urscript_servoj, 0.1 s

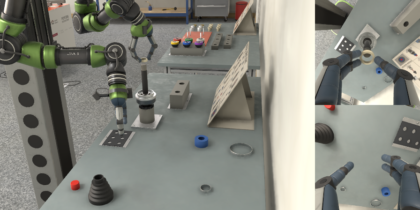R joints -9 -30 117 -40 -87 -89, 275 -262 156, 0 0 -100, -17 99 0, 61, tips 0 -39 146, 12 38 146, -12 39 146. L joints -47 -16 132 -39 -100 -119, 317 64 298, 0 0 -100, 90 44 0, 27, tips 0 23 145, 12 -21 146, -12 -20 146. Torso joints 837. Base. Camera 523 -1303 706, -11 91 -41, 99 9 -5
servoj([-0.1583, -0.5257, 2.0435, -0.6985, -1.5204, -1.5482]) # right
rq_move(133) # right
set_thumb([0.000, -0.039, 0.146]) # right
set_index([0.012, 0.038, 0.146]) # right
set_middle([-0.012, 0.039, 0.146]) # right
servoj([-0.8247, -0.2874, 2.3040, -0.6729, -1.7399, -2.0684]) # left
rq_move(201) # left
set_thumb([0.000, 0.023, 0.145]) # left
set_index([0.012, -0.021, 0.146]) # left
set_middle([-0.012, -0.020, 0.146]) # left
set_torso([0.837])
set_base([0.000, 0.000, 0.0000])

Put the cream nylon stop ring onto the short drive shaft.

rq_move(131) # right
servoj([-0.8246, -0.2921, 2.2959, -0.6719, -1.7304, -2.0596]) # left
rq_move(231) # left
set_thumb([0.000, 0.018, 0.144]) # left
set_index([0.012, -0.019, 0.147]) # left
set_middle([-0.012, -0.018, 0.147]) # left
set_base([0.000, 0.000, 0.0001])
